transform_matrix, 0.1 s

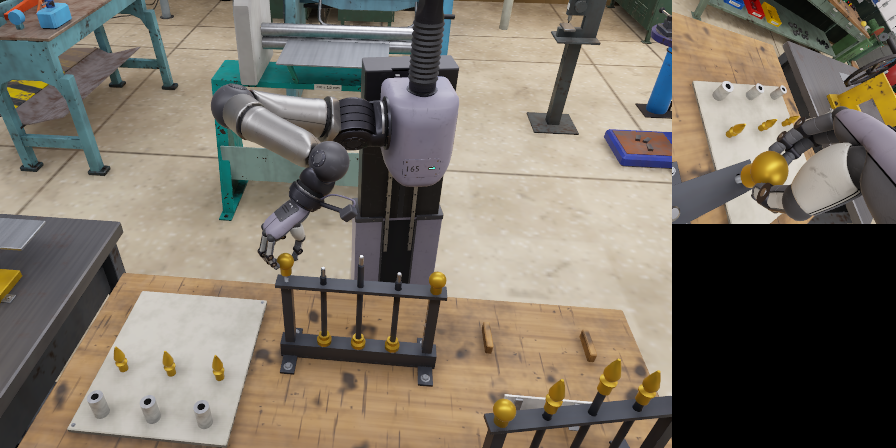R 434 -318 249, 0 0 -100, 36 -93 0, 24, tips 12 20 104, 20 57 105, 6 56 106, -8 36 46. Base. Camera 1177 -276 906, -79 6 -61, 7 100 0
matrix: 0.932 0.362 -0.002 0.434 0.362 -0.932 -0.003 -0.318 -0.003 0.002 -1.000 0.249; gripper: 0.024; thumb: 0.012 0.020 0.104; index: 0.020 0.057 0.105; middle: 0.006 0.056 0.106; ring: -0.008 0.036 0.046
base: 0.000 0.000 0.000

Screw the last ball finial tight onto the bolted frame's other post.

matrix: 0.932 0.363 -0.002 0.433 0.363 -0.932 -0.003 -0.319 -0.003 0.002 -1.000 0.243; gripper: 0.009; thumb: 0.013 0.036 0.100; index: 0.019 0.049 0.103; middle: 0.005 0.048 0.103
